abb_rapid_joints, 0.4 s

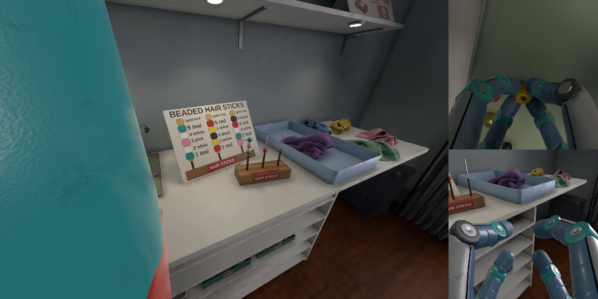R joints 4 29 -72 109 -87 -41 -124, 319 -29 147, 85 53 0, 38 -61 -70, 30, tips 0 -22 123, 22 0 123, 0 21 123, -22 0 123. L joints -22 62 18 46 -106 67 -90, 82 813 52, 1 5 -100, 84 -55 -2, 12, tips 0 12 123, 12 0 123, 0 -13 124, -13 0 123. Torso joints 563. Base. Head 58 28. Camera 124 78 405, 47 75 -47, 85 -53 0
T_ROB_R: MoveAbsJ [3.8,29.3,-71.7,108.8,-86.6,-41.4,-123.8], vmax, fine, tool0;
T_ROB_R: g_MoveTo 29.5;
T_ROB_R: Set_thumb [0.0,-21.7,123.1];
T_ROB_R: Set_index [21.5,0.0,123.0];
T_ROB_R: Set_middle [0.0,21.2,123.2];
T_ROB_R: Set_ring [-21.5,0.0,123.0];
T_ROB_L: MoveAbsJ [-22.0,62.5,18.3,45.8,-105.9,67.0,-90.2], vmax, fine, tool0;
T_ROB_L: g_MoveTo 11.5;
T_ROB_L: Set_thumb [0.0,12.2,123.4];
T_ROB_L: Set_index [12.4,0.0,123.2];
T_ROB_L: Set_middle [0.0,-12.8,123.9];
T_ROB_L: Set_ring [-12.8,0.0,123.2];
Set_torso [563.0];
Set_base [0.0,0.0,0.0];
Set_head [58.1,28.0];

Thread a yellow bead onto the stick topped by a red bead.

T_ROB_R: MoveAbsJ [3.8,29.3,-71.7,108.7,-86.6,-41.4,-123.7], vmax, fine, tool0;
T_ROB_R: g_MoveTo 29.4;
T_ROB_R: Set_thumb [0.0,-21.8,122.8];
T_ROB_R: Set_index [21.3,0.0,123.2];
T_ROB_R: Set_middle [0.0,21.5,123.3];
T_ROB_R: Set_ring [-21.3,0.0,123.2];
T_ROB_L: MoveAbsJ [-37.7,68.5,31.7,62.9,-101.6,76.1,-80.8], vmax, fine, tool0;
T_ROB_L: g_MoveTo 0.0;
T_ROB_L: Set_thumb [0.0,6.5,120.6];
T_ROB_L: Set_index [5.2,0.0,119.5];
T_ROB_L: Set_middle [0.0,-3.9,120.0];
T_ROB_L: Set_ring [-5.3,0.0,119.3];
Set_base [0.2,0.1,0.0];
